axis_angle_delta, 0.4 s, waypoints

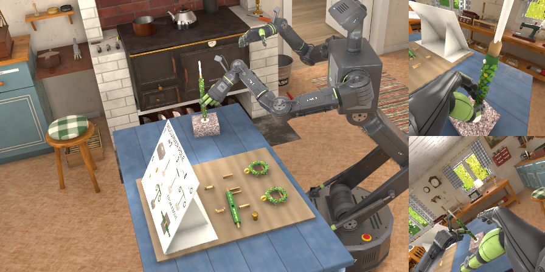R 443 -239 312, 23 95 -24, 97 -20 12, 96, tips 15 -12 123, 21 106 124, 4 106 125, -13 107 122, -28 104 102. L 687 24 152, 63 -25 -73, -36 -93 1, 15, tips 15 -32 124, 24 -61 126, 6 -62 125, -10 -43 56, -22 -41 51. Base. Camera 524 1885 1199, 8 -83 -55, -100 -3 -9

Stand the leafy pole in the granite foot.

right position: 0.0 0.1 0.0; rotation: -0.85 -0.51 0.12 0.1
left position: 0.0 0.0 -1.0; rotation: -0.71 -0.21 0.67 0.8; gripper: 0.0; thumb: 0.2 -1.5 -0.5; index: -0.2 1.0 -0.3; middle: 0.0 0.5 -0.2; ring: 0.0 0.0 0.0; little: 0.1 0.1 0.1
base: 0.0 0.0 0.0
